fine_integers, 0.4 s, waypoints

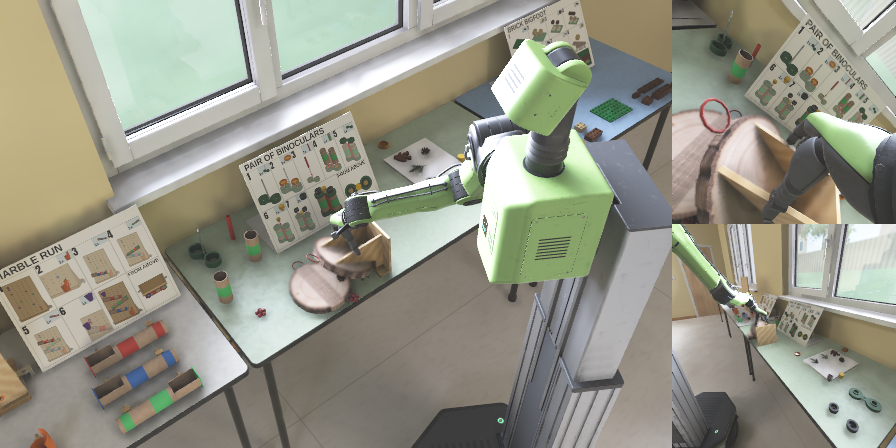R 367 -474 131, -14 -1 -99, 45 -89 -5, 60, tips 12 -6 125, 16 93 127, 6 45 62, -10 43 56. Base. Camera 435 821 1480, -2 -71 -70, -99 9 -6
36663,-47417,13084,-30284,-7239,2246,5969,1214,-587,12459,1597,9282,12678,615,4481,6243,-996,4314,5616,0,0,0

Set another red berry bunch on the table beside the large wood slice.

36377,-47587,13259,-30448,-7268,1680,4568,1380,1287,12736,1588,7434,12779,612,4485,6324,-994,4297,5637,0,0,-1
